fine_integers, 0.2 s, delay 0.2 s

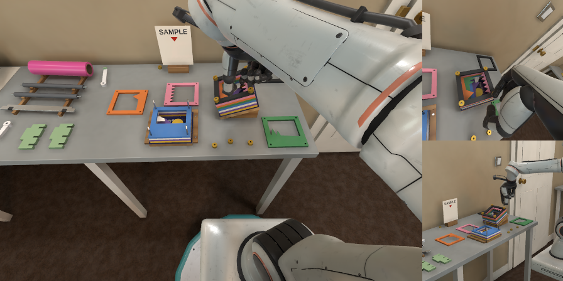R 476 78 942, 0 4 -100, 76 -65 -2, 10, tips 25 45 154, 25 89 156, 9 62 105, -14 57 94, -30 56 85. Base. Head 0 54. Camera 13 156 1329, 58 0 -81, 0 -100 0
47615,7754,94232,-28268,-12942,-299,957,2450,4451,15448,2477,8884,15623,911,6191,10490,-1390,5688,9387,-3032,5564,8472,0,0,0,-14,9487

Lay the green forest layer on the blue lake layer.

46713,2285,92152,-29600,-10193,-136,939,2414,4481,15448,2458,8847,15603,902,6224,10479,-1393,5689,9384,-2958,5570,8425,-3,-22,-1,-10,9481
